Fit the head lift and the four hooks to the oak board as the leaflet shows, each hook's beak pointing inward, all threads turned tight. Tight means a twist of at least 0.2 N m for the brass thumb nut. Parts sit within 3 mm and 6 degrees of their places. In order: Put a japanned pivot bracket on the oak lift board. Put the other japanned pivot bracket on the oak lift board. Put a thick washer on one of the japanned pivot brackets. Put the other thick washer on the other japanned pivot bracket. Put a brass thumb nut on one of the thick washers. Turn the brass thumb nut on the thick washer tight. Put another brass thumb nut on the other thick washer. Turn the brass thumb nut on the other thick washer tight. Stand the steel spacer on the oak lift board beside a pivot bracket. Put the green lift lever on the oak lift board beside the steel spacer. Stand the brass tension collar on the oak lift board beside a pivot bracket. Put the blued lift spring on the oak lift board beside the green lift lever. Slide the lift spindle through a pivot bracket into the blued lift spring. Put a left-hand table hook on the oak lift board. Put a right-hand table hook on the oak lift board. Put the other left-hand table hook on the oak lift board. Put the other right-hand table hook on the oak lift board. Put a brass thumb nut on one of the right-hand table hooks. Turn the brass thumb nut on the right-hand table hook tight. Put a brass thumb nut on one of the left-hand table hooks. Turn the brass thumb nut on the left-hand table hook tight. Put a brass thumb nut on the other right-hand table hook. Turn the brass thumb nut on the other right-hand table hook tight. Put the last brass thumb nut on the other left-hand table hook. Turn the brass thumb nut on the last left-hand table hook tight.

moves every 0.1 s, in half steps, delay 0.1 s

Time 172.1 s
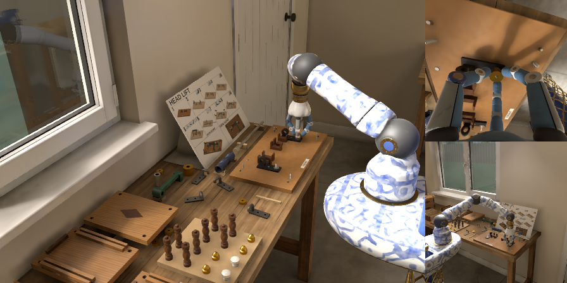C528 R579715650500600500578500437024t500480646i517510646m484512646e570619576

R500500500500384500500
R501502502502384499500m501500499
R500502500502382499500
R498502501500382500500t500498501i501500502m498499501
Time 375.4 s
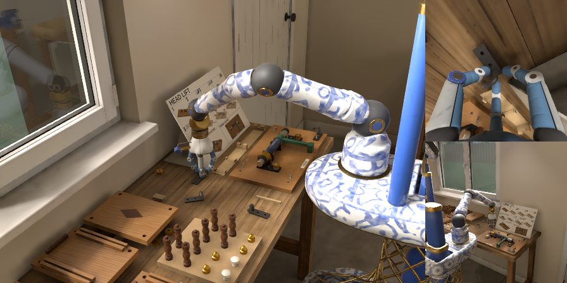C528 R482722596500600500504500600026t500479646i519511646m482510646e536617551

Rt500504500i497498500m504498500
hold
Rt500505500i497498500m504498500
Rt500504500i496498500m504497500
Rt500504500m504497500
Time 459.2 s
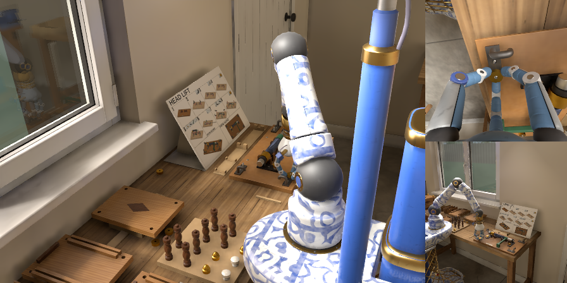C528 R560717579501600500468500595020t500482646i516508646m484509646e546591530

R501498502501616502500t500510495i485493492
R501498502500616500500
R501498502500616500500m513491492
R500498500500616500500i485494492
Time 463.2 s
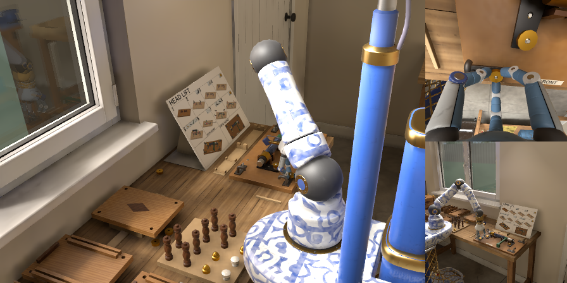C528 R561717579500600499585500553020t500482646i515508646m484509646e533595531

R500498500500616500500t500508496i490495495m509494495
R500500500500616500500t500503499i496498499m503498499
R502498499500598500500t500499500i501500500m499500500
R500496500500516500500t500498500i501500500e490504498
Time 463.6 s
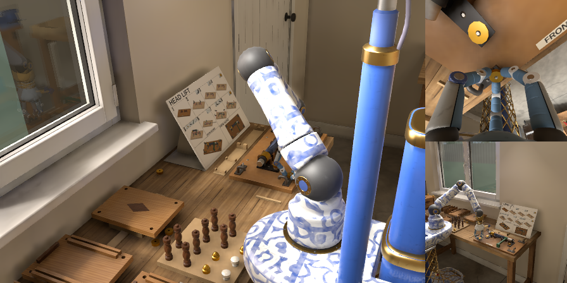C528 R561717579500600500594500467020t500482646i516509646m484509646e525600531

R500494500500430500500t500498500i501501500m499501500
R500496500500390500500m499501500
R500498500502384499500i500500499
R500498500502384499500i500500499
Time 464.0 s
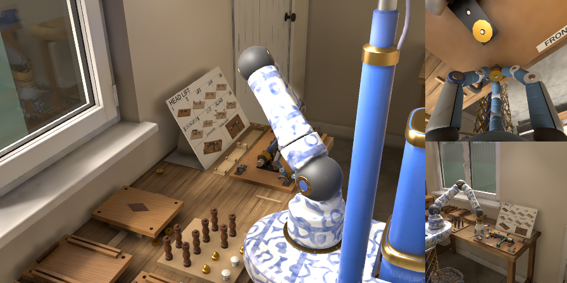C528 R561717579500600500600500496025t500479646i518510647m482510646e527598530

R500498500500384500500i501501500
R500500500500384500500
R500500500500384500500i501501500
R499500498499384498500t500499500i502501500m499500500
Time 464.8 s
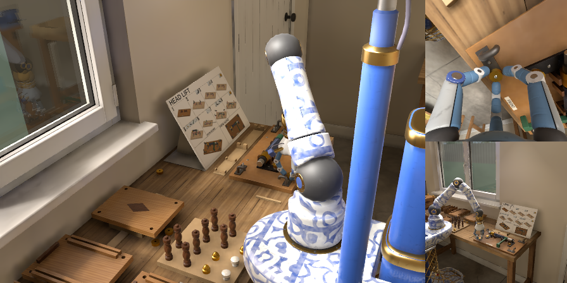C528 R560717579501600500494500600028t500478646i519511646m481511646e545591530

R502500499500400500500t500505500i496498500m504497500
R500498500500484500500t500502499i498499499m502499499
R497500500500572500500t500505498i493496497m507496497e467506501
R497500500500610500500t500509495i488493493m512493493
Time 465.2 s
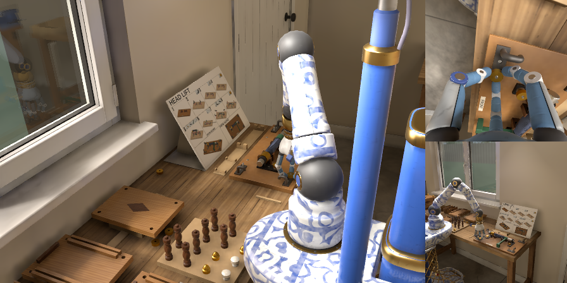C528 R561717579500600500433500574023t500481647i518510647m483510647e550590530

R500500500500616500500t500511495i486492493m514490492
R500500500501616502500i488493494
R500498500501616502500
R500498500498616501500
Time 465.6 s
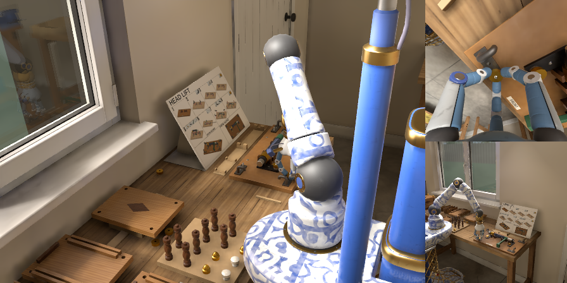C528 R560717579500600500512500599019t500482646i515509645m485510646e542592530

R500498500498616501500m512490493
R500500500500616500500
R500500500500616500500
R500500500500616500500e455522499
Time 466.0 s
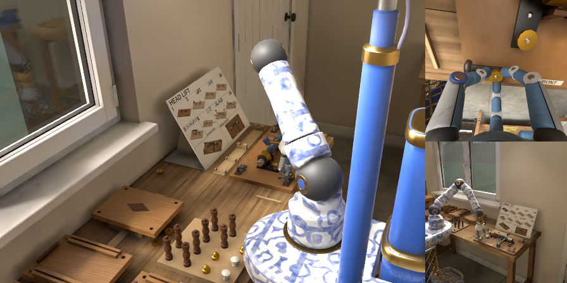C528 R561717579500600500585500553019t500482646i515509645m485510646e533595531

R500500500500616500500t500508497i491495496m509492495
R500498500500616500500t500503499i497498499m503497499
R500500500500608500500t500499500i500501500m499500500
R500500500500566500500t500499500i501501500
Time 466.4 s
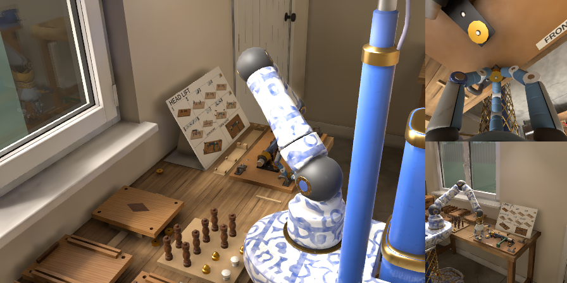C528 R561717579500600500595500468020t500482646i516509646m485510646e524600531

R500500500500522500500t500498500i501501500m498500500
Rm498499499
hold
R500500500500492500500
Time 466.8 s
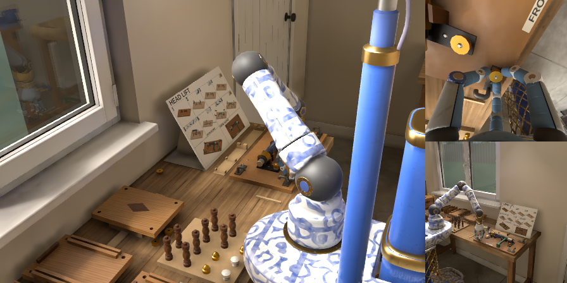C528 R561717579500600500581500441025t500480646i517510646m483511646e522602531

R500496500500456500500
R500494500500418500500
R500494500502400499500
R500498500502396499500
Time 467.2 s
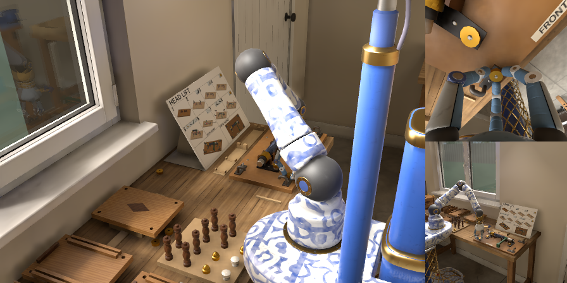C528 R561717579500600500595500470025t500479646i518510646m482511645e525599530

R500500500499396498500t500499500i501500500m500501501
R500498500499398498500i501501500m499501501
R500498500500398500500t500499500e528486500
R500500500500398500500t500499500i501501500m499500500
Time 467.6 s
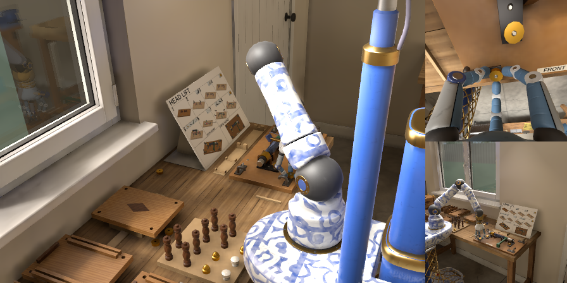C528 R560717579501600500588499547027t500479646i518510646m482512646e532595530

R500502500500398500500t500499500m499500500
R500502500500398500500
R500502500500398500500
R500502500500396500500i501500500m499500500
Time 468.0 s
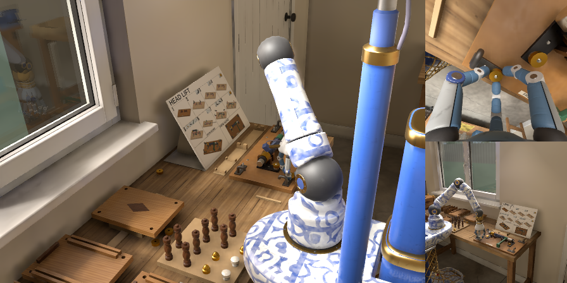C528 R560717579500600500529500596029t500478646i519511646m481512646e539592530

R502502499500396500500
R500500497500404500500t500502500i498499500m502499500
R500498500500442500500t500504500i496498500m504498500
R500498500500482500500t500504500
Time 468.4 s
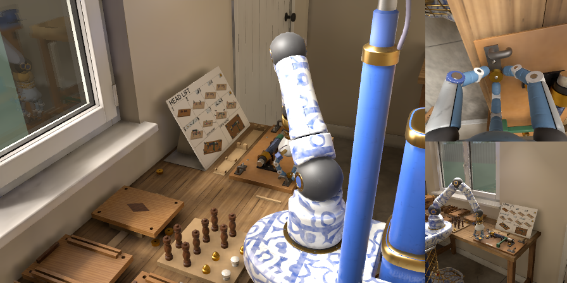C528 R560717579500600500454500589029t500478646i519511646m481511646e547590530

Rt500504500i496498500m504498500
Rt500499500i501500500m504497500
Rt500504498i495497497m505497497
Rt500512494i484491491m514491491
Rt500516493i480489489m518489489
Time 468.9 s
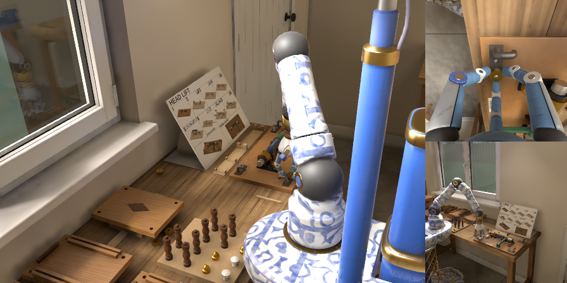C528 R560717579500600500447500585022t500481646i517509646m484509647e548590530

Ri482490490m517490490
hold
hold
R500500500500524500500
R500500500500566500500
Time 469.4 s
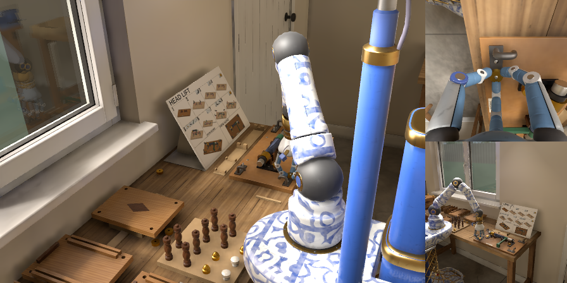C528 R560717579500600500447500585019t500483646i515508645m485509646e548590530

R500500500500596500500
R498500501500606500500t500514493i480492490m518487489
R498500501500606500500
R500500500500606500500i479494490m517486489
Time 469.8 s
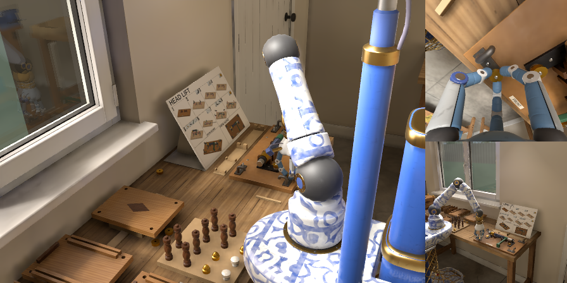C528 R560717579501600500508500600019t500483646i516506646m486511646e542592530

R500500500501590502500i479495489m516485489
R500500500501564502500t500516492i475494487m516481487
R500500500500546500500t500518490i473493485m517478485
R498500501500542500500t500519489i472493483m517477484e477510501
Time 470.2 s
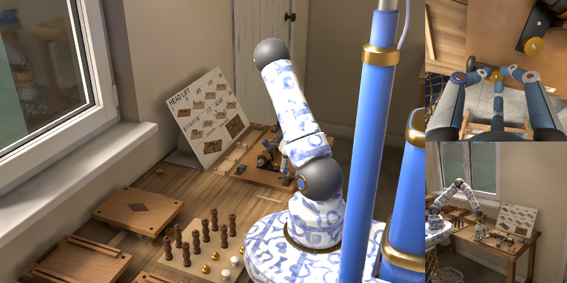C528 R561717579500600500570500571019t500483646i517506646m489513645e536594530

R498500501500536500500m517476484
R498500501500524500500i471494483m516475484
R500498500500516500500
R500500500500494500500i471495484m515474484
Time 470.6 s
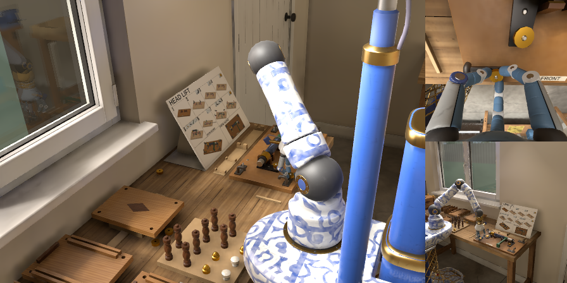C528 R561717579500600500584500554018t500483646i516505645m489513645e532595531

hold
R500500500500498500500i471496484m514473484
hold
hold
Rt500512494i484494492m512484491
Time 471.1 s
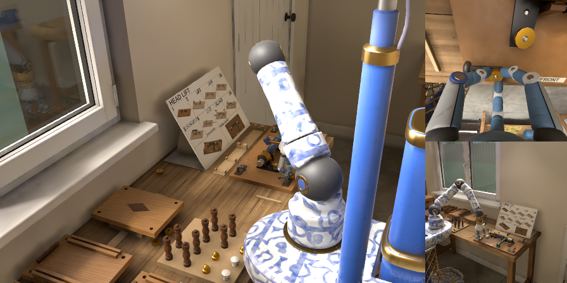C528 R561717579500600500582500558018t500482646i515509645m489512645e533595531

Rt500502499i497499499m502497499
Rt500499500i501500500m499500500
R497500500t500499500i501501500m498500500
Rt500498500i501501500m498500500
Rt500498500i501501500m498500500
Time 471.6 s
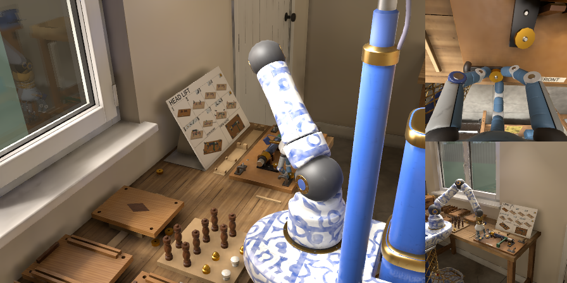C528 R560717579500600500582500557023t500480646i517509646m487515646e533595531

Rm498499500
hold
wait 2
R500490500m499499499
R499480498
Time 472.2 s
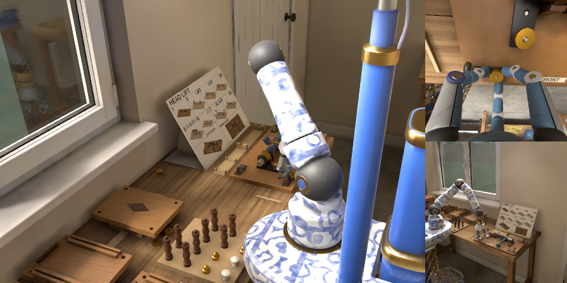C528 R560717579500600500582500557026t500478646i518510646m485515646e533595531

R493460495500496500500
R484442490500488500500t500499500i502501500m497500501
R468432480500478500500t500498500i502502500m496499501
R450432468499466498500m496499501
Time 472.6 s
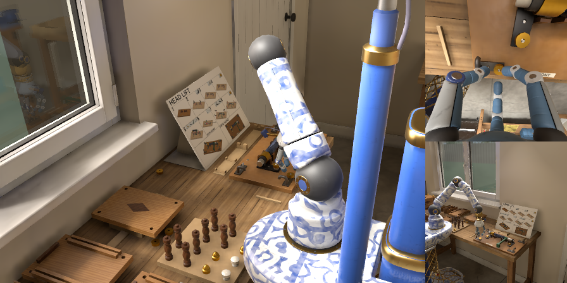C528 R558707577500600500578500562027t500478646i519510646m483514645e532590525

R427450456499452498500i501501501m497499501
R410472445500442500500
R400488440498436501500i501501500
R395496436497432500500
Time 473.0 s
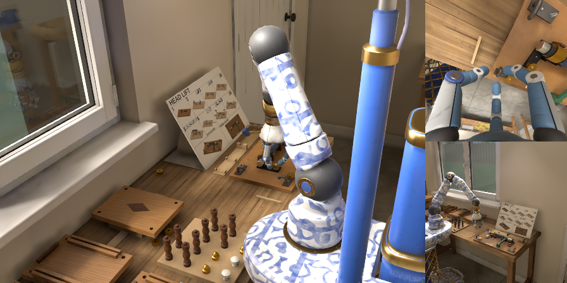C528 R543698569500600501555499584031t500477646i520511647m480512646e532580509

R392500436499430498500
R392500436500430500500
R392500436498430501500
R392500436498432501500
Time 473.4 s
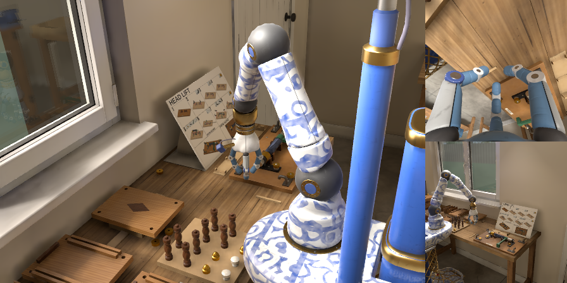C528 R517698553501600501498499600032t500476646i521512646m480512646e530576498

R394500435498432501500
R394498435498430501500
R392498436498430501500
R395502436498432501500
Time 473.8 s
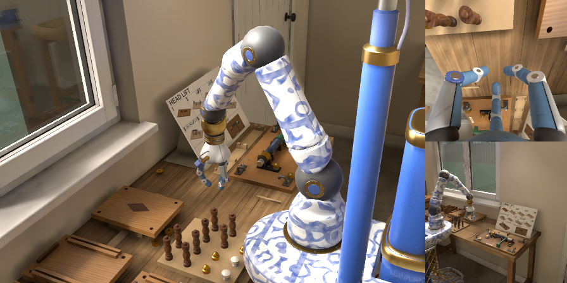C528 R493698538501600500447500585032t500476646i521512646m480512646e526576492

R402514441498438501500
R414528450498444501500
R438540463498458501500
R461546478500474503500
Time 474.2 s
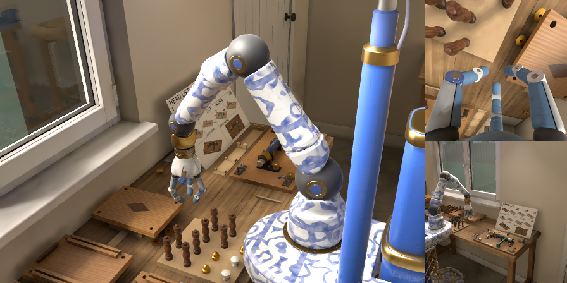C528 R473702526501600500415501552032t500477646i521512646m480512646e518580490

R481538490500488503500
R495524497
R500512500
hold
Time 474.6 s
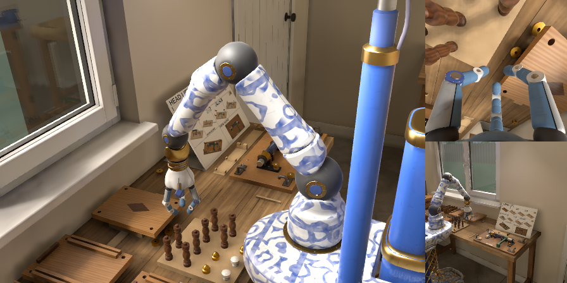C528 R469709524500600500411501545032t500476646i521512646m480512646e512584492

hold
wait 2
R502506499
R502514499
R497524500500498500500
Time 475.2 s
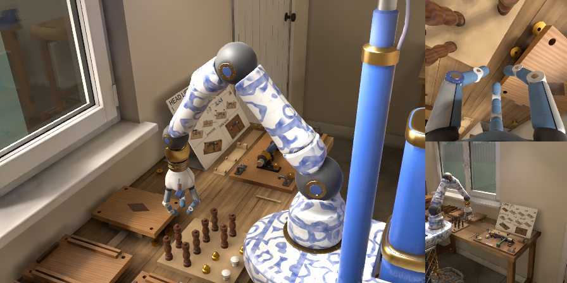C528 R469710524500600500411500545032t500476646i521512646m480512646e511585492

R494528502
R485520504e479516499
R480510504
R475502505
